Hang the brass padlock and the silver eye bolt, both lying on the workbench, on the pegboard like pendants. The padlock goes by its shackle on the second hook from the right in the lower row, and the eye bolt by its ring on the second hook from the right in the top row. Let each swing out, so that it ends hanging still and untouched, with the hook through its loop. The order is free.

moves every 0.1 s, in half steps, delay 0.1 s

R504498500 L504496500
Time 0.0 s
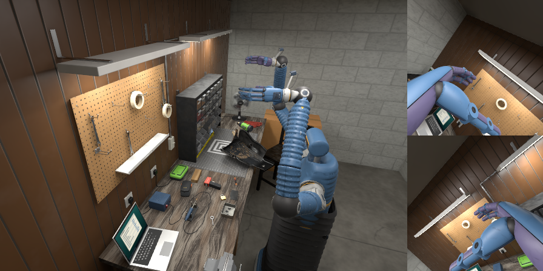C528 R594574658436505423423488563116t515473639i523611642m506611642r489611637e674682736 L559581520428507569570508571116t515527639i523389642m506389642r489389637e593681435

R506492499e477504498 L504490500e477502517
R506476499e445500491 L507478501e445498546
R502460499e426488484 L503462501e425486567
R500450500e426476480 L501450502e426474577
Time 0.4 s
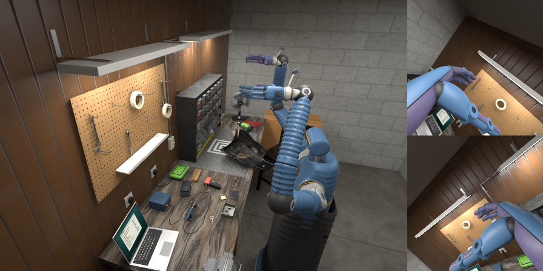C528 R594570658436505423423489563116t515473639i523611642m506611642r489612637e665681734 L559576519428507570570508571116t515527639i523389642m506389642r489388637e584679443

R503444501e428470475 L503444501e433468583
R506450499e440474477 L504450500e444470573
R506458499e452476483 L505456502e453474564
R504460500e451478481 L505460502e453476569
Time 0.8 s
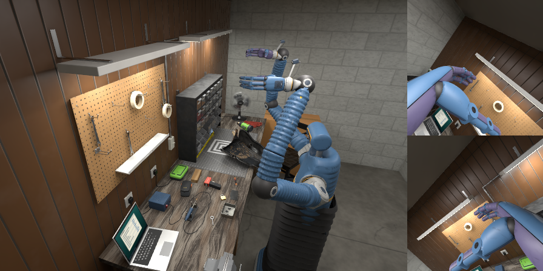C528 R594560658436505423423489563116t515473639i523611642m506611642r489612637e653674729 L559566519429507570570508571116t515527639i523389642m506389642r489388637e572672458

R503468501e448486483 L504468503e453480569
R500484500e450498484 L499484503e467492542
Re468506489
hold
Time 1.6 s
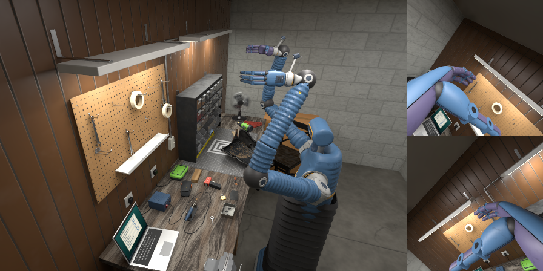C528 R594556658436505423423489563116t515473639i523611642m506611642r489612637e644672725 L559562519428507569570508571116t515527639i523389642m506389642r489388637e566669468

Lr499518501
Lr499557486
Li501500500r501574450
Lr503550440
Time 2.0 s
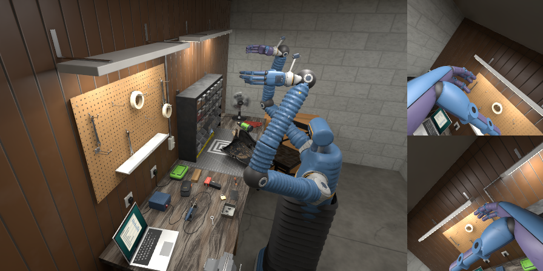C528 R593556658436505423423489563116t515473639i523611642m506611642r489612637e644672725 L558562520428507569570508571116t515527639i523389642m506389642r489452616e566669468

Lr502517459
hold
L504496500r500500492
L503498501t500499501i500501500m500501500
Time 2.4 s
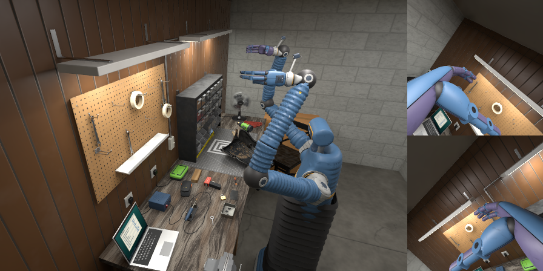C528 R594556658436505423423489563116t515473639i523611642m506611642r489612637e644672725 L559562519428507569570508571116t515527639i524389642m506389642r491469574e566669468

L498508505496500502500t500496502i500505500m500505500e500512482
L492522511492498502500t500493502i500508500m500508500e507520459
L483542515487496502500t500490502i500510500m500510500e513528439
L475560521483496501500t500489501i500510500m500510500e519536424
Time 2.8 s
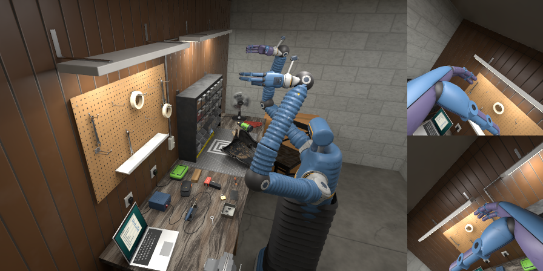C528 R594556658436505423423489563116t515473639i523611642m506611642r489612637e644672725 L556568522427510568568513572107t515520641i524398642m506398642r491468570e568672460

L466574527479494503500t500491503i500510500m500510500e528540411
L462586532475494503500t500489501i500510500m500510500e527544418
L461592534474496501500t500490499i500510500m500510500e511548444
L462592536474496501500t500491498i500510500m500511500e497552466
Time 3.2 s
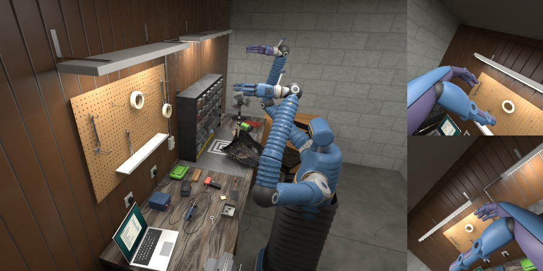C528 R594556658436505423423489563116t515473639i523611642m506611642r489612637e644672725 L548586527424519562565526572078t515505643i524412642m506411642r491468570e573680444

L462592536472498502500t500498499i500510500m500511500e492552475
L465594534472498502500t500495498i500510500m500510500e493552477
L467592533473498500500t500494499i500510500m500510500e494548478
L470594530475500499500t500493501i500505500m500505500e499546479
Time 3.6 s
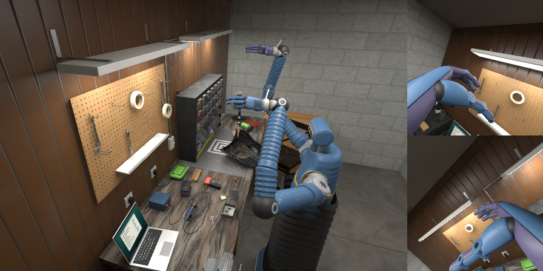C528 R593556658436505423423489563116t515473639i523611642m506611642r489612637e644672725 L539607534422530555563541566060t515500643i524425642m506426642r491468570e572690439

L469594528475500499500t500492501i500505500m500505500e500548476
L472594529473502500500t500490501i500504500m500504500e500546478
L472596529475502499500t500498500i500501500m500501500e501544479
L473598526475502499500t500491502i499506499m500505499r500500499e502542481
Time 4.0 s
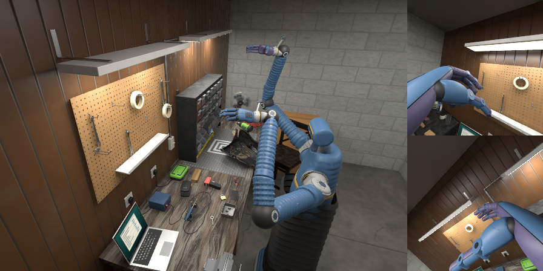C528 R594556658436505423423489563116t515473639i523611642m506611642r489612637e644672725 L532629540423540549563552557045t515491644i524430642m506431642r491468570e572699434

L473598526474502497500t500499500i500501500m500501500r501500500e502540481
L476598525474504497500t500496500e505538482
L478600524476506496500t500492500i500503499m500503499r500500499e507540481
L480600523476506496500t499500500i500499500m500499500r500500501e505542482
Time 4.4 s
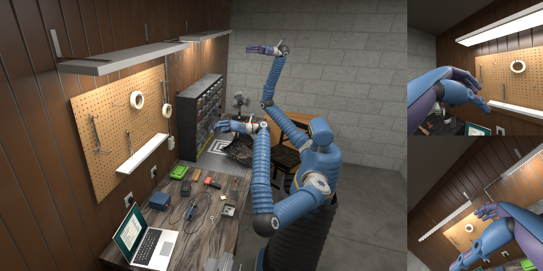C528 R594556658436505423423489563116t515473639i523611642m506611642r489612637e644672725 L525652544425550543566560545037t515485645i524433642m506433642r492468570e574708430

L482598522478506495500t500501500e502542486
L483600519478506495500r500500501e500544491
L483600519477508493500
L484602519477508493500
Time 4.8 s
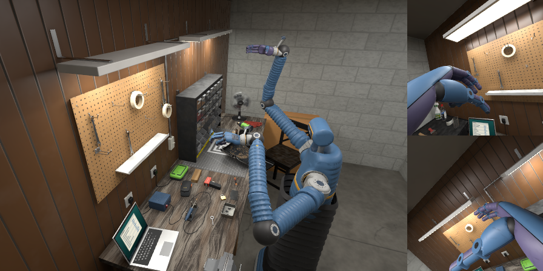C528 R594556658436505423423489563116t515473639i523611642m506611642r489612637e644672725 L521674548429560537570564532039t515486645i524431642m506431642r492468571e574716427

L488602517478508495500
L492602515480508494500e509534487
L492602515479510492500e511528486
L493604514479510492500e511526486
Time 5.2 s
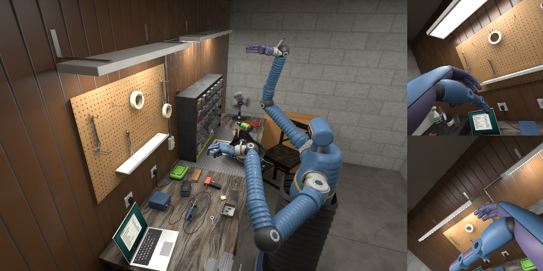C528 R594556658436505423423489563116t515473639i523611642m506611642r489612637e644672725 L518698551434568531574565517039t515486645i524431642m506431642r492468571e576723424

L495604513480510492500
L498604514480512492500
L499604512480512490500
L502604508481512489500e509524491
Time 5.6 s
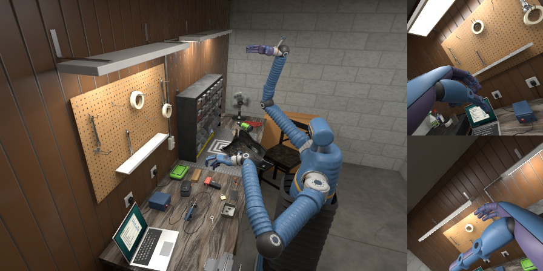C528 R594556658436505423423489563116t515473639i523611642m506611642r489612637e644672725 L517721553440576525579561501039t515486645i524431642m506431642r492468571e578730422

L504604509483512488500e510524489
L506604508484512490500e509524491
L508604507484512490500
L512604506483514488500
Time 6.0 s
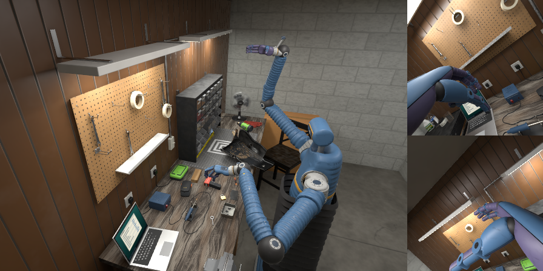C528 R594555658436505423423489563116t515473639i523611642m506611642r489612637e644671725 L518744554449584520583554487039t515486645i524431642m506431642r492468571e581734419

L513606505483514488500
L515604504485514487500
L517604503485514487500e505518493
L521604501487516486500e508520494
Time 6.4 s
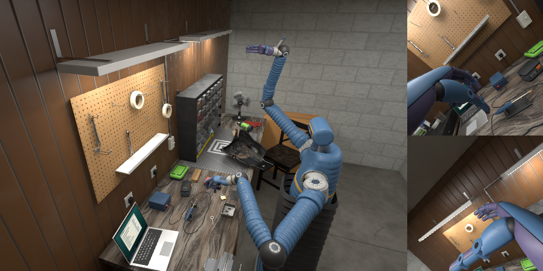C528 R594556658436505423423489563116t515473639i523611642m506611642r489612637e644672725 L521768555458590514585544472039t515486645i524431642m506431642r492468571e583739418

L522602500487516486500e506528499
L521598501487514486500e501520502
L519604502489512487500
L512606503493510490500
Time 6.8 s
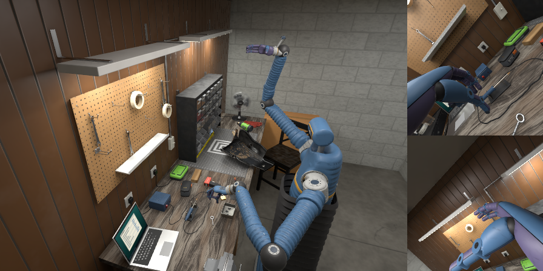C528 R594556658436505423423489563116t515473639i523611642m506611642r489612637e644672725 L525791554469595510586532460039t515486645i524431642m506431642r492468571e584744417

L506604504495506494500
L500602504496504495500
L495590507495502489500e484528521
L489572510495500480500e475516527
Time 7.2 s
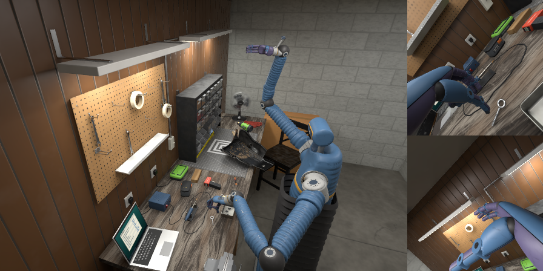C528 R594556658436505423423489563116t515473639i523611642m506611642r489612637e644672725 L525813555475597507586525456039t515486645i524431642m506431642r492468571e582752420

L486550513493500477500
L487536515492500475500
L490524516492500475500
L491518513492500479500
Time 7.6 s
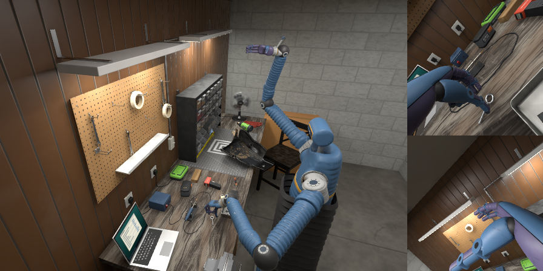C528 R594556658436505423423489563116t515473639i523611642m506611642r489612637e644672725 L523823558493600502589507455039t515486645i524431642m506431642r492468571e577753426

L494512510495500485500
L496508506497500490500
L499502503497500495500
hold
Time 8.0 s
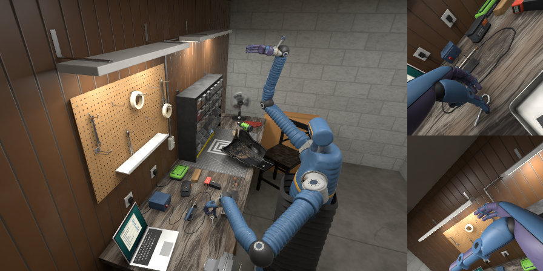C528 R594556658436505423423489563116t515473639i523611642m506611642r489612637e644672725 L522826559502600499589498455039t515486645i524431642m506431642r492468571e574754429

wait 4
L503496501
L504494500
hold
L503496501
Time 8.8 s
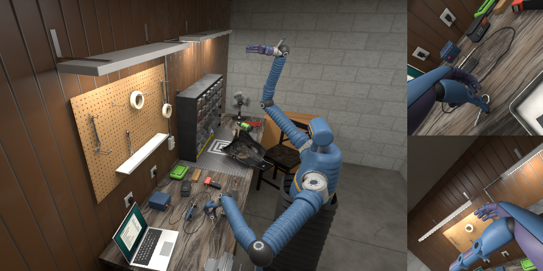C528 R594556658436505423423489563116t515473639i523611642m506611642r489612637e644672725 L523826559502600499589498455039t515486645i524431642m506431642r492468571e574754429

hold
hold
L503502501
L503510501
L501514502
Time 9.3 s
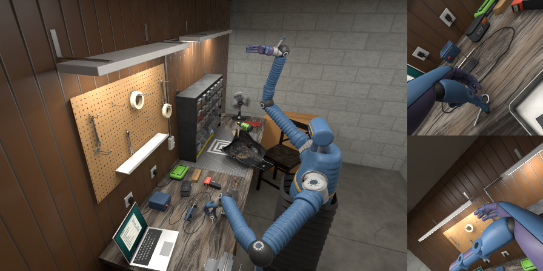C528 R594556658436505423423489563116t515473639i523611642m506611642r489612637e644672725 L523827559502600499589498455039t515486645i524431642m506431642r492468571e574754430

L500514500
L500514500
L503512501
L503506501
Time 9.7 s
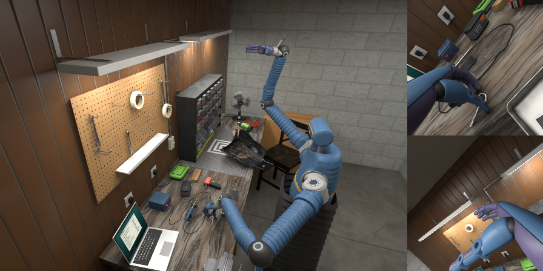C528 R594556658436505423423489563116t515473639i523611642m506611642r489612637e644672725 L522831559502600499589498455040t515486645i524431642m506431642r492468571e573756430

hold
Li500501500m500501500
Lt500496500i500504500m500504500
Lm500505500
Lt500495500i500504500m500505500
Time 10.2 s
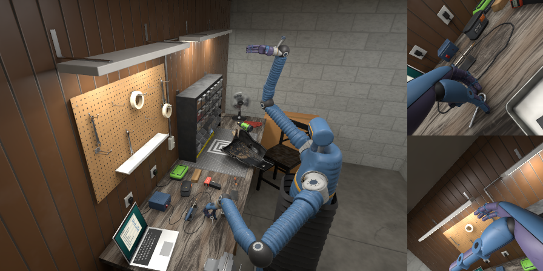C528 R594556658436505423423489563116t515473639i523611642m506611642r489612637e644672725 L522831559502600499589498455035t515484644i524434642m506435642r492468571e573756430

Lt500495500i500504500m500505500
Lt500495500i500504500m500505500
Lt500495500i500504500m500505500
Lt499500500i500504500m500499500
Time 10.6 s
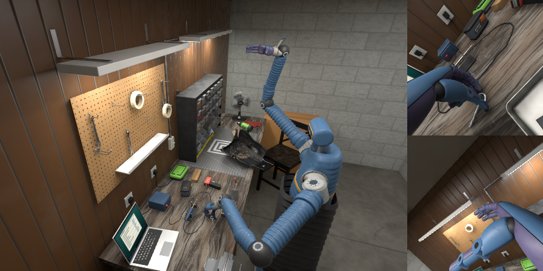C528 R594556658436505423423489563116t515473639i523611642m506611642r489612637e644672725 L522831559502600499589498455027t515481644i524439642m506439642r492468571e573756430

Lt500501500i500504500
Lt500497500i499500500m500502499
Lt501492501i499501500m500505499r500500497
Lt501491501r500500496
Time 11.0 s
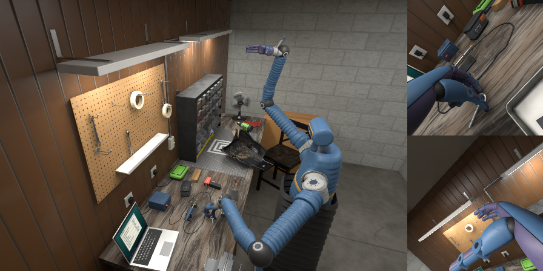C528 R594556658436505423423489563116t515473639i523611642m506611642r489612637e644672725 L522831559502600499589498455026t515481644i523440642m506440642r492468570e573756430

Li500502499r500500496
Lr500500496
Lr500499496
hold
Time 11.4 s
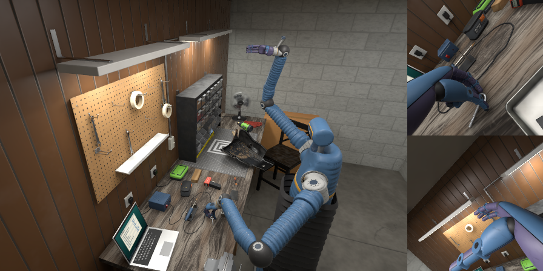C528 R594556658436505423423489563116t515473639i523611642m506611642r489612637e644672725 L522831559502600499589498455025t515480645i524440642m506440642r492468564e573756430

Lt500493500r500499497
L504500498501498502500
L508500494501494502500r500499498
L513498485500490500500
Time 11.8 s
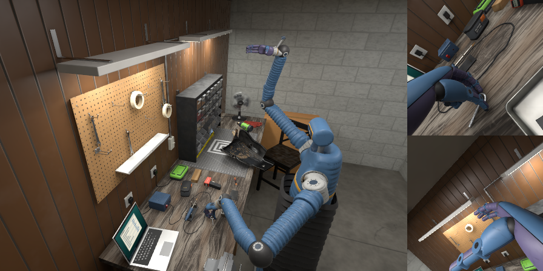C528 R594556658436505423423489563116t515473639i523611642m506611642r489612637e644672725 L523831559501600500590499456025t515480644i524440642m506440643r491467561e574756430

L519498475500482500500m500504498r499498499e508496489
L526498466500474500500
L531498459500468500500
L536498454500466500500
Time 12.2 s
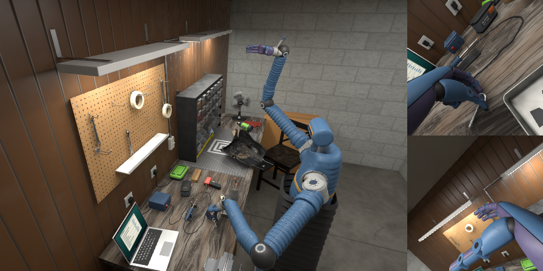C528 R594556658436505423423489563116t515473639i523611642m506611642r489612637e644672725 L527831552502600500596498473025t515480644i524440642m506439642r491465560e577755426

L536498454498464501500
L536498454498464501500
L535498452498464501500
L537498451499464498500
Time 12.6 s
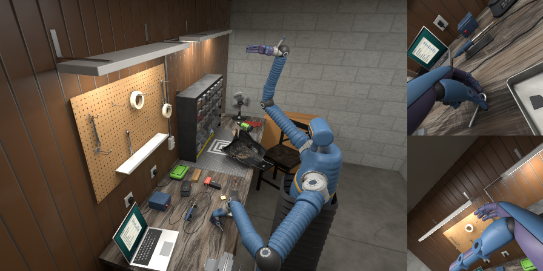C528 R594556658436505423423489563116t515473639i523611642m506611642r489612637e644672725 L534831542501600501600499499025t515479644i524440642m506440642r491465560e582756421

L538498453499464498500e515494484
L535498452498464501500
L536496454498464501500
L536498454499464498500
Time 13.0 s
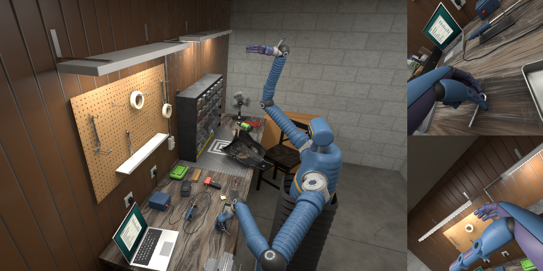C528 R594556658436505423423489563116t515473639i523611642m506611642r489612637e644672725 L541830532501600501597499525025t515479644i524440642m506440642r491465560e586755417

L536498454499464498500
L534498455497464499500
L534498455498466501500
L531498459498468501500
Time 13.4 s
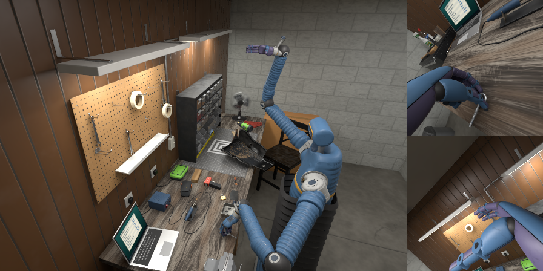C528 R594556658436505423423489563116t515473639i523611642m506611642r489612637e644672725 L548831522501600501587499549024t515479644i524440642m506440642r491465560e591754413

L527498465499474498500
L522498472499478498500
L516498479500484500500
L514498487498488501500
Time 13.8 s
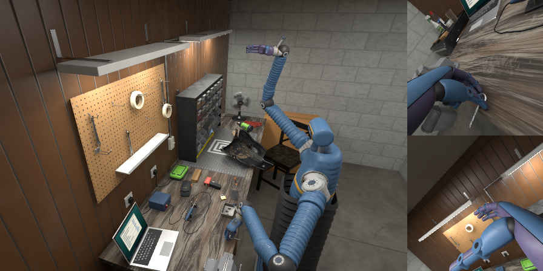C528 R594556658436505423423489563116t515473639i523611642m506611642r489612637e644672725 L553831516501600502577498563024t515479644i524440642m506440642r491465560e594753411

hold
hold
hold
L503488501t500497500i500501500m500502499
L503478501500500500500t500499500i500501500m500501500
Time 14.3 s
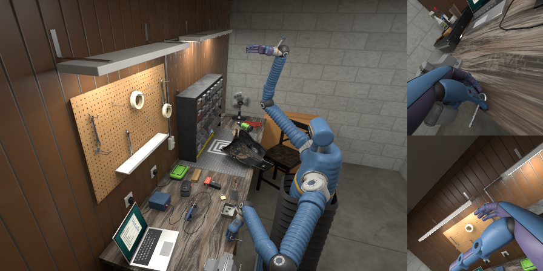C528 R594556658436505423423489563116t515473639i523611642m506611642r489612637e644672725 L554830515501600501576499565024t515479644i524440642m506440642r491465560e594753411

L504464500502496499500t500501500i500499500m500499500e497484499
L510458497504490498500
L517470494505480497500t500501500i500497500m500497500r500502504
L522488490507470497500r501503507
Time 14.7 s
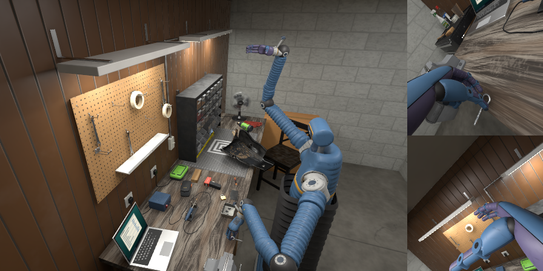C528 R594556658436505423423489563116t515473639i523611642m506611642r489612637e644672725 L555824514501600503572497569026t515480644i524440642m506439642r491465560e595750410

L525498488507466497500r501503508
L527500487507466497500
L525500488507468497500r500500503
L523500489506470495500r500500502
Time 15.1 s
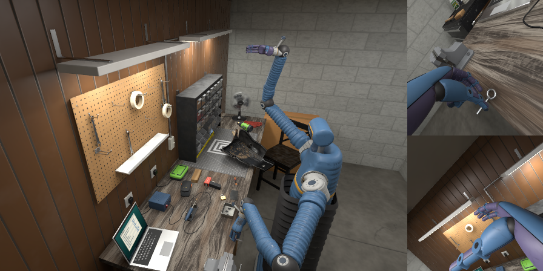C528 R594556658436505423423489563116t515473639i523611642m506611642r489612637e644672725 L560824512502600510553491584027t515480644i524438642m506437642r492468569e596750408

L523500491506472495500
L519498493505478497500
L513498496504484498500
L510498497502490499500
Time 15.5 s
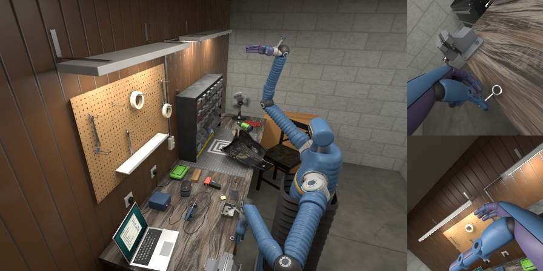C528 R594556658436505423423489563116t515473639i523611642m506611642r489612637e644672725 L564825510503599515536486592027t515480644i524438642m506437642r491468570e598750407

L506498499502494499500
hold
hold
L504506503500502500500
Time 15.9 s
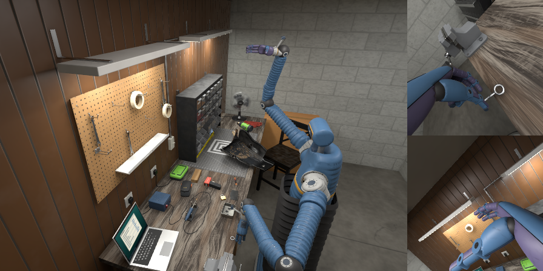C528 R594556658436505423423489563116t515473639i523611642m506611642r489612637e644672725 L564825510502599516532484593027t515480644i524438642m506437642r491468570e599750407

L506518504
L507524505500502500500
L504526505
L503520505
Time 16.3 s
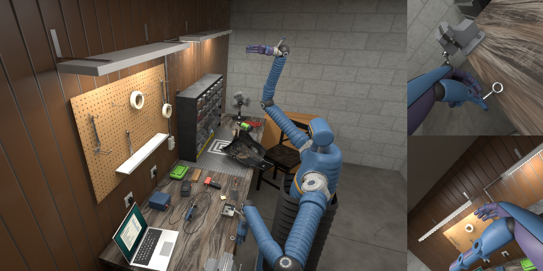C528 R594556658436505423423489563116t515473639i523611642m506611642r489612637e644672725 L565829510503599516533484593027t515480644i524438642m506437642r491468570e598752407

L504514503
L504506503
hold
hold
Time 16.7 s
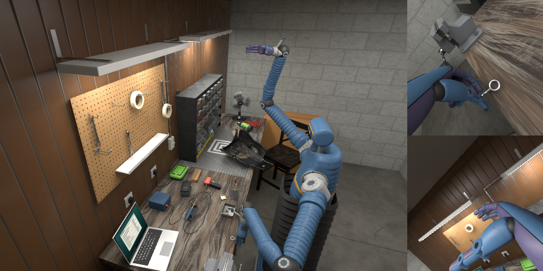C528 R594556658436505423423489563116t515473639i523611642m506611642r489612637e644672725 L565832511503599516533484593027t515480644i524438642m506437642r491468570e598753408

Lt500498500m500501500
Lt500495500i500504501m500504501
Lt500495500
Lt500495500i500505500m500505500
Lt500495500i500506500m500506500
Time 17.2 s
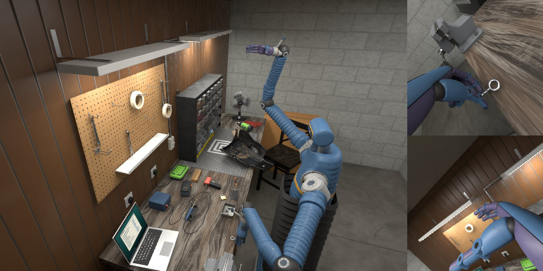C528 R594556658436505423423489563116t515473639i523611642m506611642r489612637e644672725 L565832511503599516533484593019t515475644i524442643m506441643r491468570e598753408

Lt500496500i500506500m500506500
Lt500496500i500505500m500506500
Lt500496499i500506499m500506499
Lt500501500i500501500m500506500
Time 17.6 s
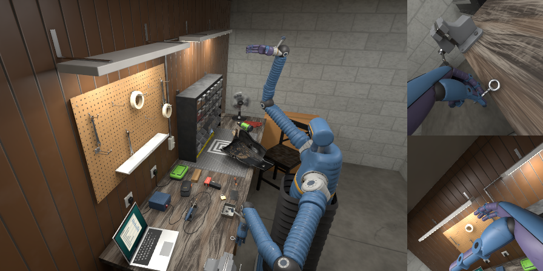C528 R594556658436505423423489563116t515473639i523611642m506611642r489612637e644672725 L565832511503599516533484593008t515471644i524448643m506449643r491468570e598753408

Lt500498500i499502499m500501499
Lt501492500i499504498m500503497r500500497
Lt501485499i499506497m500504496r500500496
Lt501485499m500505497r500500496
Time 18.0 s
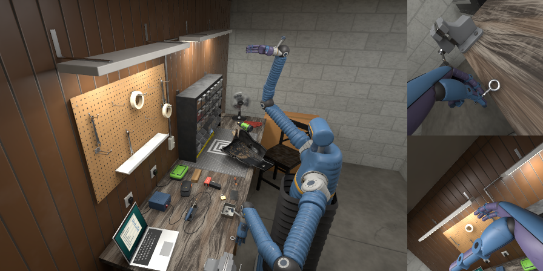C528 R594556658436505423423489563116t515473639i523611642m506611642r489612637e644672725 L565832511503599516533484593006t515471644i524449642m506450642r491468569e598753408

Li498507497m500507497r500499496
Lr500499496
Lr500499497
Lr500499497
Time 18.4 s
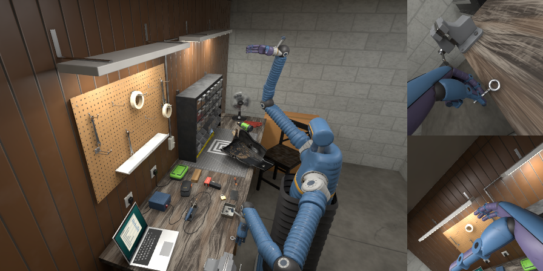C528 R594556658436505423423489563116t515473639i523611642m506611642r489612637e644672725 L565832511503599516533484593005t515469644i524449642m507450642r491467563e598753408

L503494501r500499497
L503484501
L498470501r500499497
L482456509499502503500e487486506
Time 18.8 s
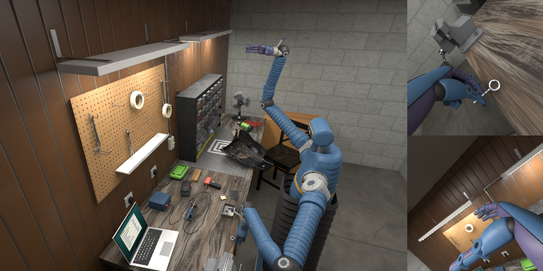C528 R594556658436505423423489563116t515473639i523611642m506611642r489612637e644672725 L565831511503599516533484593005t515469644i524449642m507450642r491466560e598752408

L463446515500502504500r499498499
L444436522501502506500
L436428528501504506500
L432422535502504508500
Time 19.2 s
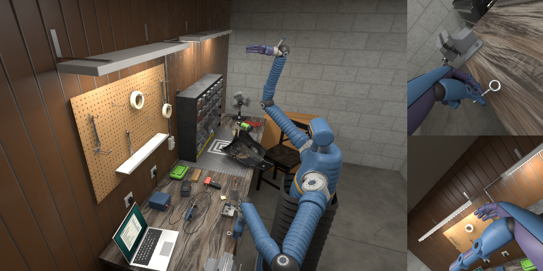C528 R594556658436505423423489563116t515473639i523611642m506611642r489612637e644672725 L556819514500599516535485592004t515469644i524449642m507450642r491464558e593750411

L436418537503504510500
L445414542503506512500
L452412547502506513500e454488538
L456412552502506513500
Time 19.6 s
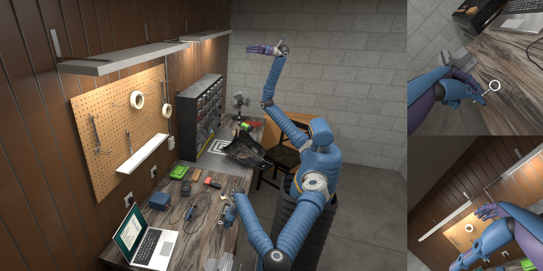C528 R593556658436505423423489563116t515473639i523611642m506611642r489612637e644672725 L542802522494598518540486591004t515469644i524449642m507450642r490464558e584748417

L459412553502506514500
L459412553502506514500e454474542
L458410551502506514500e454458544
L459410553504506513500e457452545
